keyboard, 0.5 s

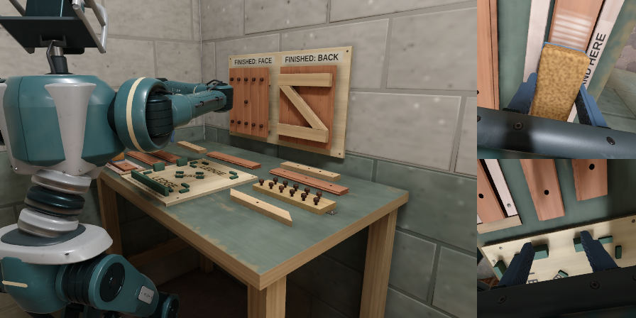R -300 248 1230, 0 100 0, 76 0 65, 66. L -532 323 1310, -1 100 1, -76 0 -65, 51. Base. Camera 361, 0 26 97, 100 1 0

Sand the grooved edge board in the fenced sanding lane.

L> d22 s26 x10
